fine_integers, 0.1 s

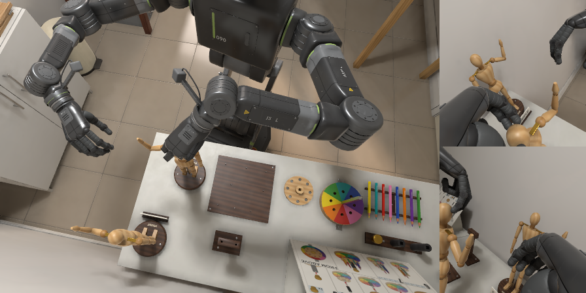R 536 -185 313, -6 57 -82, 68 62 38, 50, tips 15 14 125, 21 79 126, 4 80 125, -12 80 122, -27 82 109. L 472 16 356, -7 -25 -97, -97 26 1, 26, tips 15 -28 124, 23 -68 125, 6 -69 125, -10 -40 64, -21 -39 57. Base. Camera 645 222 1033, -30 -14 -94, -43 90 0
53562,-18459,31321,-9929,-25818,-7698,4998,1474,1441,12464,2097,7912,12555,407,7965,12534,-1238,7996,12169,-2725,8205,10904,47243,1599,35618,17815,-23188,2252,2617,1539,-2752,12389,2350,-6818,12489,638,-6920,12486,-977,-4039,6352,-2138,-3926,5713,0,0,0

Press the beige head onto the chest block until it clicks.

53557,-18458,31300,-9932,-25820,-7685,5008,1475,1410,12466,2094,7895,12573,409,7954,12581,-1241,7978,12167,-2701,8187,10877,47250,1607,35632,17816,-23188,2261,1042,1653,-4070,12046,2288,-6186,12407,605,-6297,12302,-975,-4068,5976,-2050,-4058,5438,-15,-7,-2
